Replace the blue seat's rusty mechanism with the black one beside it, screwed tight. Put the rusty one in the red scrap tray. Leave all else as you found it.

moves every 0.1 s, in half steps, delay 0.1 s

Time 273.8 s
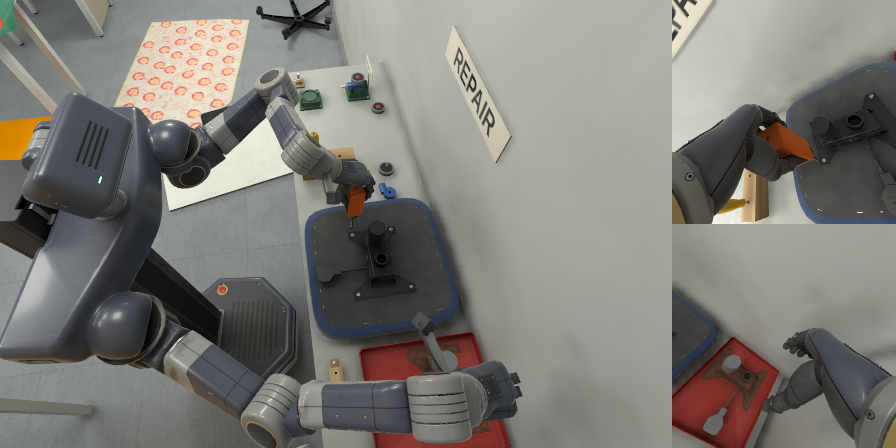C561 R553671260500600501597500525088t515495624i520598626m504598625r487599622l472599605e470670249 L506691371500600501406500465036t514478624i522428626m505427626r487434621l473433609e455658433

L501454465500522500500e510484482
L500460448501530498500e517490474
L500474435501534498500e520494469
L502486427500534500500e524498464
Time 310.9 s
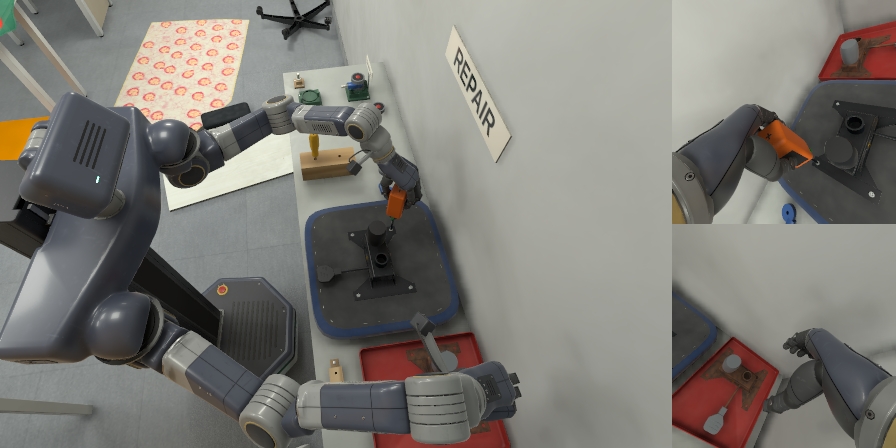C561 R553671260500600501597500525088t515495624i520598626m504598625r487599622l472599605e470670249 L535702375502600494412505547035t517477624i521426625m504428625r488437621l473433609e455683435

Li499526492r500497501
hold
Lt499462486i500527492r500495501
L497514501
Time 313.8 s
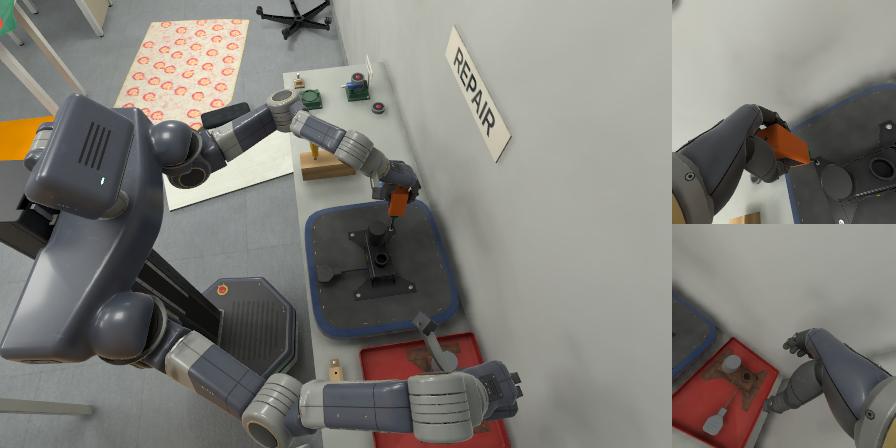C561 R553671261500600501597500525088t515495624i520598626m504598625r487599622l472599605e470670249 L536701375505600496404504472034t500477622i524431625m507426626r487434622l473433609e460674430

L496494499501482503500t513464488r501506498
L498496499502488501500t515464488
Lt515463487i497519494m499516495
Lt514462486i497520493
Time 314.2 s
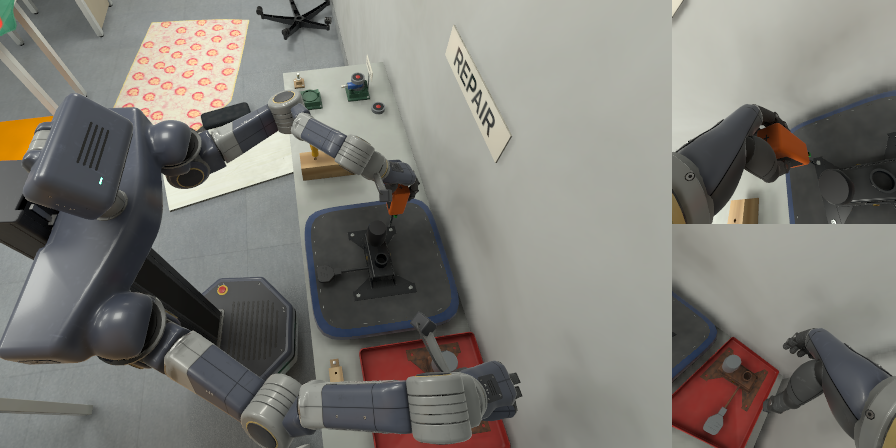C561 R553671260500600501597500525088t515495624i520598626m504598625r487599622l472599605e470670249 L536700375505600497407504463035t505478623i523429625m506426626r487436621l473433609e462673427

Lt513462486i497521493r500502500
hold
Lt511461486i498523493m499514496r500499501
Lt510461485r500496501
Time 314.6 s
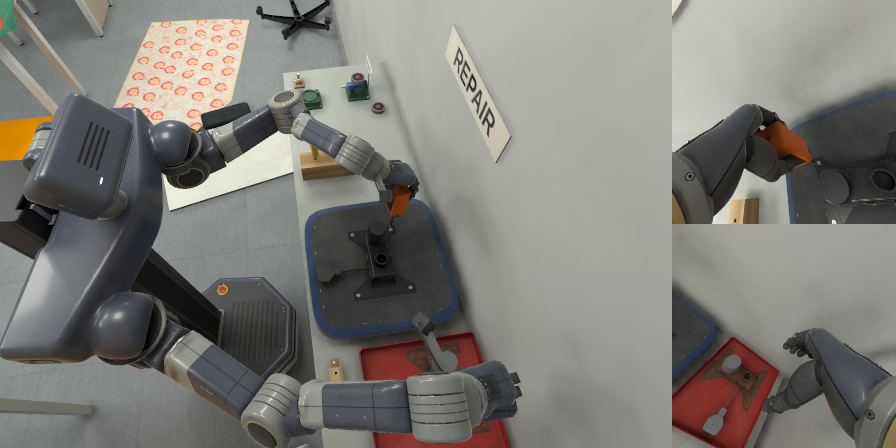C561 R553671261500600501597500525088t515495624i520598626m504598625r487599622l472599605e470670249 L536700375505600497407504463036t511478624i522428626m505427626r487438621l473433609e462673427

L497488501
L497472501
L496464501t508461485r500501500e501480496
L495464503e501480496
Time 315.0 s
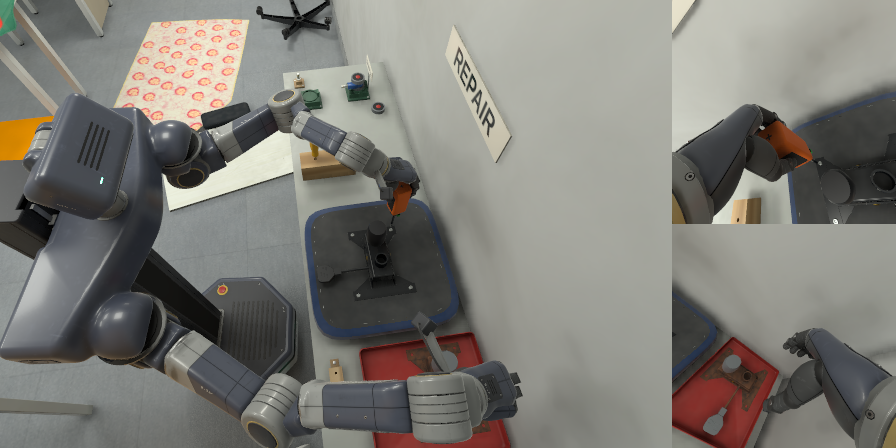C561 R553671261500600501597500525088t515495624i520598626m504598625r487599622l472599605e470670249 L536696375505600497407504464036t514478624i522427626m505427626r487436621l473433609e462671427

L488464519500502500500e489484513
L477464541500506500500i499524492r500498500e478490531
L463468564498508499500r500496501e463498549
L453476582498510499500e448508563
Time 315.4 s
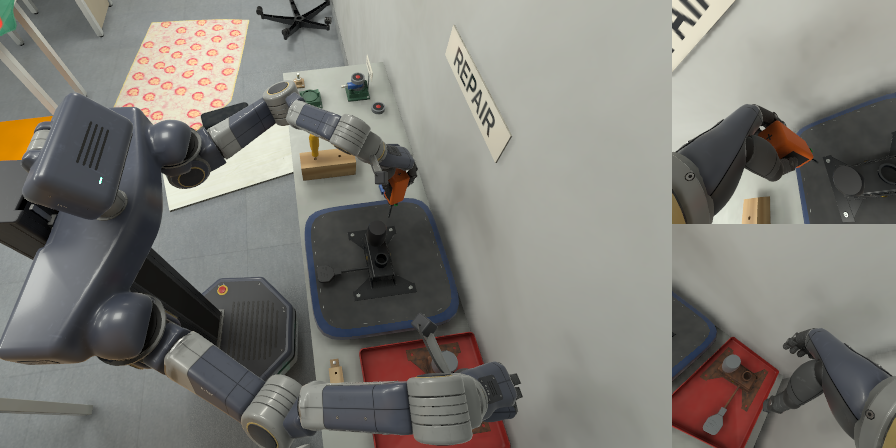C561 R553671260500600501597500525088t515495624i520598626m504598625r487599622l472599605e470670249 L531689384505600497406504467036t515478624i522427626m505428626r487436621l473433609e457668434

L450484591500510500500r500501500e439514567
L448488593500508500500m500512496r500504499e434520563
L448490591500508500500e429518557
L448490591499510502500r500499500
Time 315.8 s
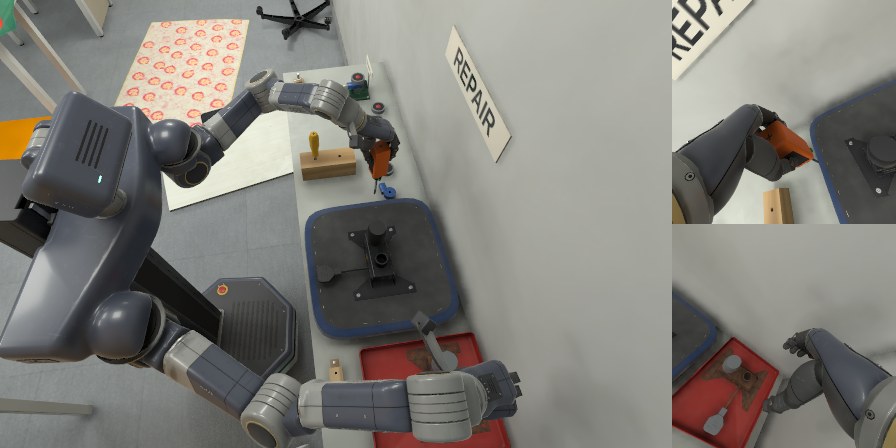C561 R553671261500600501597500525088t515495624i520598626m504598625r487599622l472599605e470670249 L520687404505600496404504474036t516478624i522427626m505428626r487437621l473433609e441672449

L448490591499510502500
L448490591500508500500
L448490591500508500500r500501500e430520530
L448490591500508500500r500503499e429518526
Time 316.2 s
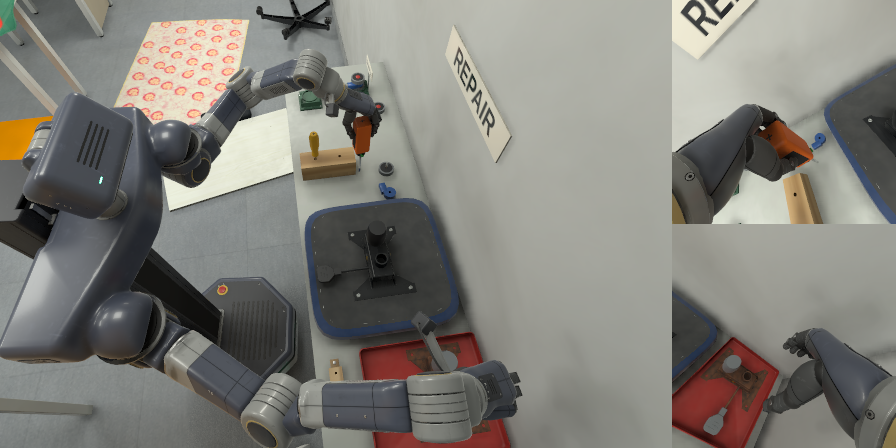C561 R553671261500600501597500525088t515495624i520598626m504598625r487599622l472599605e470670249 L509685425505600496402504481036t516478624i522427626m505428626r487436621l473433609e425678457

L449494589500508500500e435522519
L451498589500510500500r500499500e439526514
L457506577500510500500
L465516558500508500500
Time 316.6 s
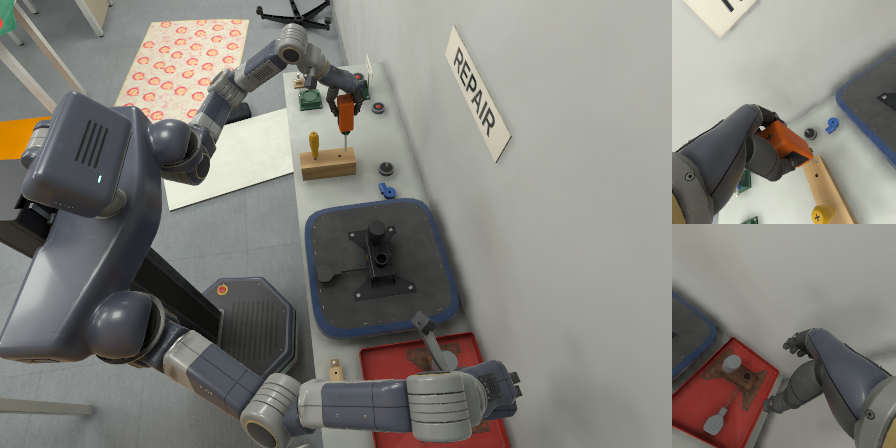C561 R553671261500600500597500525088t515495624i520598626m504598625r487599622l472599605e470670249 L499686444505600495401504488036t516478624i522427626m505428626r487437621l473433609e411684460

L479522533r501501500
L489524513500502500500
L496520501
L499514497t506461485r500499500
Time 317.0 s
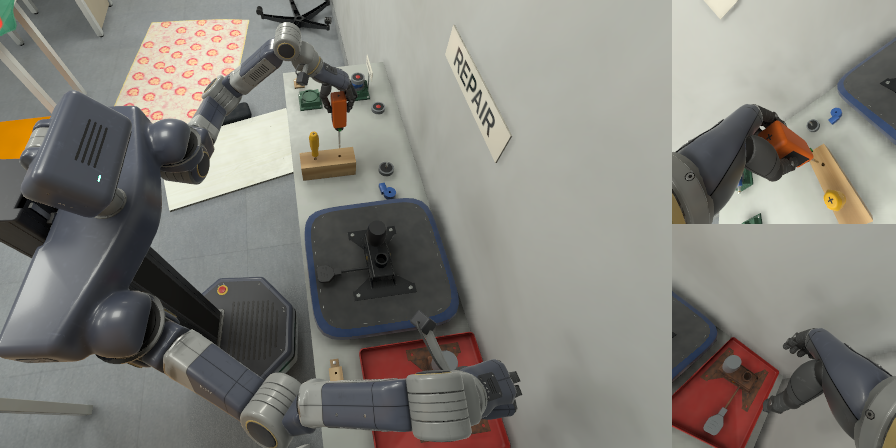C561 R553671261500600500597500525088t515495624i520598626m504598625r487599622l472599605e470670249 L496691449505600495401504490036t516478624i522427626m505428626r488437621l473433609e407689460

L499508497
L496504499
L496502499r500501500
hold
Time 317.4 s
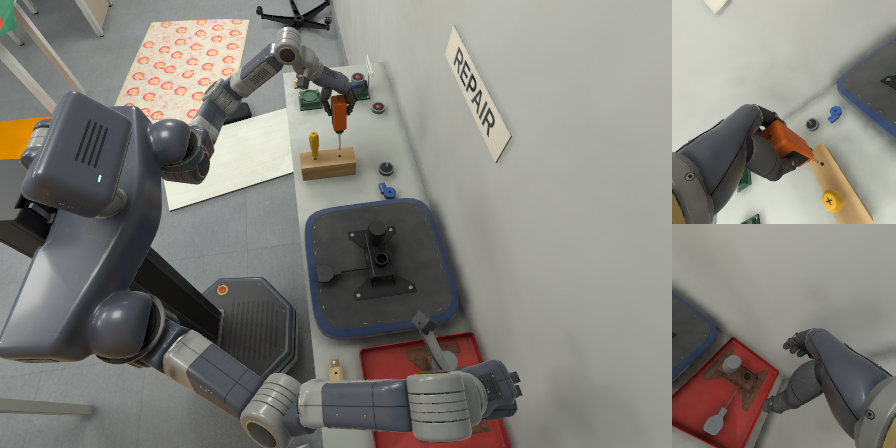C561 R553671261500600500597500525088t515495624i520598626m504598625r487599622l472599605e470670249 L496693449505600495401504490036t516478624i522427626m505428626r488436621l473433609e406691460

hold
Li498525492r500499500
hold
hold
hold
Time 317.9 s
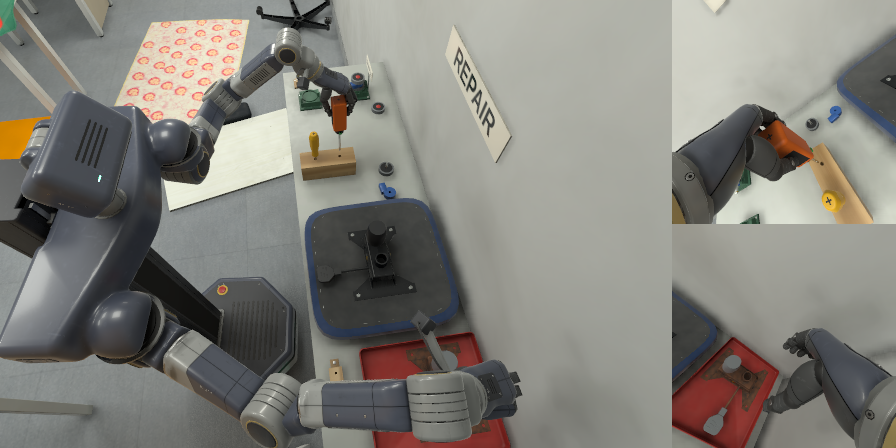C561 R553671261500600500597500525088t515495624i520598626m504598625r487599622l472599605e470670249 L496694449505600495401504490036t517478624i522427626m505428626r488437621l473433609e406691460

Lt504461485r500501500
L499494497
hold
L497496497r500499500
L497496497
hold
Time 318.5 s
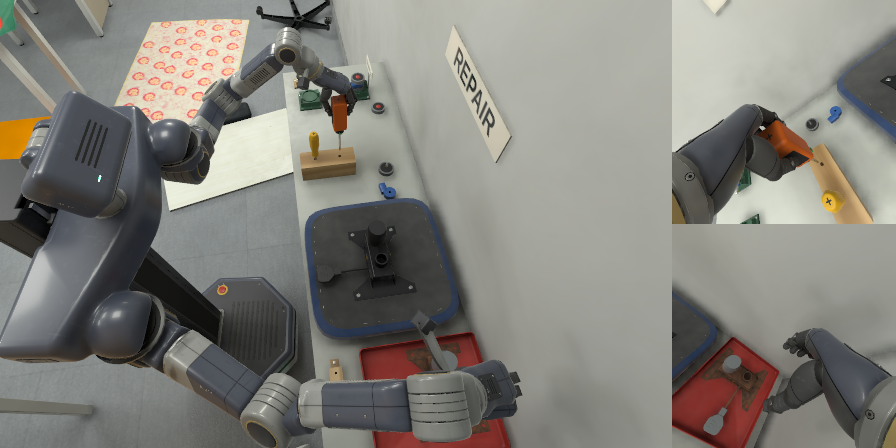C561 R553671261500600500597500525088t515495624i520598626m504598625r487599622l472599605e470670249 L496693449505600495401504490036t516478624i522427626m505428626r488437621l473433609e407691460

hold
L497506497r500501500
L495518494
L495522494
L495522494r500499500e490512499
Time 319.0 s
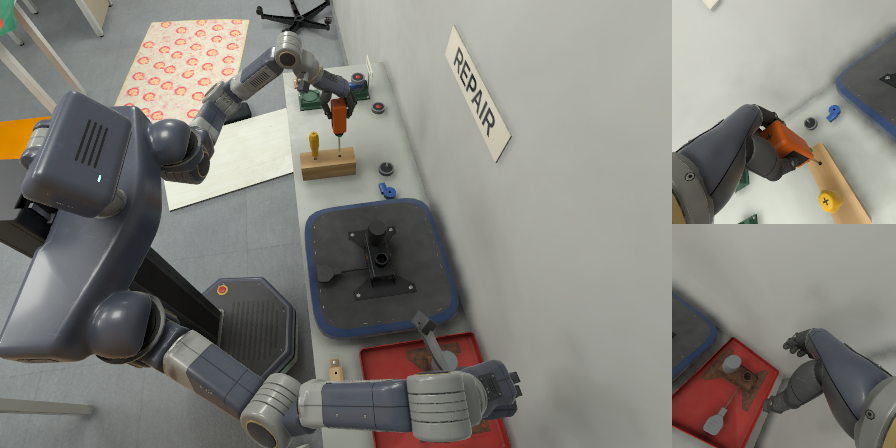C561 R553671261500600500597500525088t515495624i520598626m504598625r487599622l472599605e470670249 L496697448505600495401504490036t516478624i522427626m505428626r487437621l473433609e406693459

L497522497
L496520499
L498528499t504461485r501501500
L499540497
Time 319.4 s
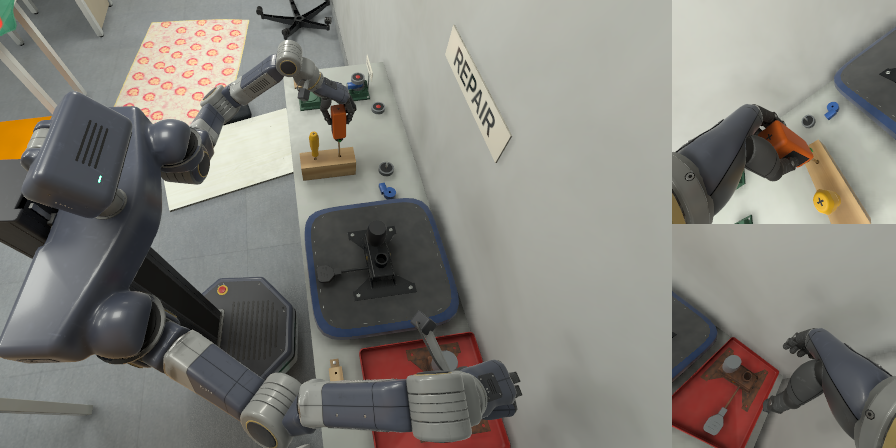C561 R553671261500600500597500525088t515495624i520598626m504598625r487599622l472599605e470670249 L496703448505600495401504490036t516478624i522427626m505428626r488437621l473433609e403697459

L499546497
L496544499
L496534499r500499500
L498522499
